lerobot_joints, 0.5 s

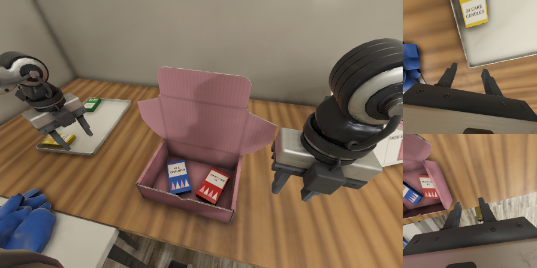R joints 122 35 -112 132 -71 72 -90, 295 -103 147, 0 0 -100, -3 -100 0, 40. L joints 111 88 -117 105 -91 84 -93, 358 456 73, 0 0 -100, 94 -33 0, 57. Torso joints 335. Base. Head 14 45. Camera 119 20 431, 69 17 -71, 24 -97 0
{"right_j1.pos": 122.3, "right_j2.pos": 35.0, "right_j3.pos": -111.5, "right_j4.pos": 131.5, "right_j5.pos": -70.9, "right_j6.pos": 72.2, "right_j7.pos": -89.6, "right_grip.pos": 36, "left_j1.pos": 111.0, "left_j2.pos": 88.5, "left_j3.pos": -116.6, "left_j4.pos": 105.2, "left_j5.pos": -90.7, "left_j6.pos": 84.4, "left_j7.pos": -92.7, "left_grip.pos": 52, "t1.pos": 335.5, "forward.pos": 0.0, "left.pos": 0.0, "turn_left.pos": 0.0, "pan.pos": 14.0, "tilt.pos": 45.0}

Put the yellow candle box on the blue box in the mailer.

{"right_j1.pos": 122.3, "right_j2.pos": 35.0, "right_j3.pos": -111.5, "right_j4.pos": 131.5, "right_j5.pos": -70.9, "right_j6.pos": 72.3, "right_j7.pos": -89.7, "right_grip.pos": 36, "left_j1.pos": 104.0, "left_j2.pos": 83.8, "left_j3.pos": -116.2, "left_j4.pos": 76.9, "left_j5.pos": -85.8, "left_j6.pos": 78.1, "left_j7.pos": -91.8, "left_grip.pos": 52, "t1.pos": 335.5, "forward.pos": -0.2, "left.pos": 0.0, "turn_left.pos": 0.0, "pan.pos": 14.1, "tilt.pos": 45.0}
